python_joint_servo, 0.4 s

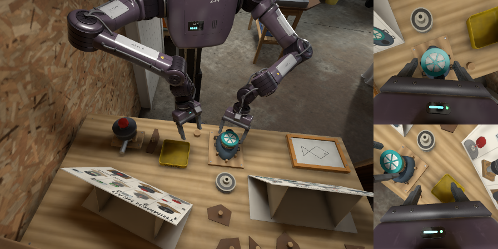R joints 99 42 -119 118 -53 -19 -45, 452 -113 200, 29 15 -94, 44 -90 0, 76. L joints 50 36 -67 102 -71 -35 -85, 468 67 145, 23 -22 -95, -68 -74 0, 92. Torso joints 898. Base. Camera 950 -258 902, -60 15 -78, 21 98 3
right.servo_j([1.723, 0.726, -2.069, 2.067, -0.928, -0.330, -0.786])
right.gripper.move(0.076)
left.servo_j([0.865, 0.635, -1.174, 1.778, -1.245, -0.615, -1.482])
left.gripper.move(0.092)
torso.move(0.898)
base.move(0.000, 0.000, 0.000)

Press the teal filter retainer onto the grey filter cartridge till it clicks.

left.servo_j([1.063, 0.704, -1.276, 1.915, -1.322, -0.489, -1.287])
